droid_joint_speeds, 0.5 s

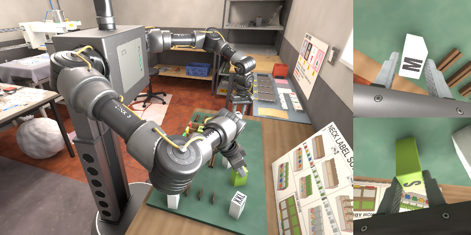R joints 67 28 -82 97 -64 -38 -59, 588 -130 87, 43 18 -88, -40 92 0, 33. L joints 92 28 -122 70 -61 12 61, 609 326 90, 0 0 -100, -95 -30 0, 42. Torso joints 799. Base. Camera 462 -705 648, -18 84 -51, 98 21 -1

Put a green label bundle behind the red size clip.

[0.24, -0.02, 0.02, 0.18, -0.29, 0.14, 0.31, 0.79, 0.00, 0.00, 0.00, 0.00, 0.00, 0.00, 0.00, 0.62, 0.002, 0.000, 0.000, 0.000]
